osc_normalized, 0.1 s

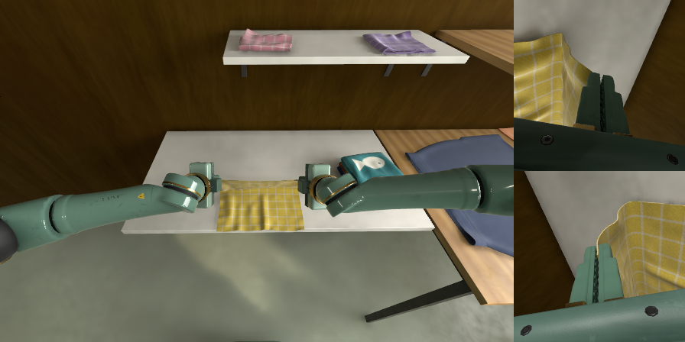R 544 -138 873, 73 14 -67, -67 -1 -74, 2. L 546 126 876, 74 -13 -67, 67 -1 74, 2. Base. Head 0 48. Camera 155 0 1347, 67 0 -74, 0 -100 0

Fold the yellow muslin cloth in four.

[-0.032, -0.001, -0.013, 0.000, -0.039, 0.000, 1.00, -0.036, -0.002, -0.009, 0.000, -0.039, 0.000, 1.00, 0.000, 0.000, 0.000, 0.000, 0.000]
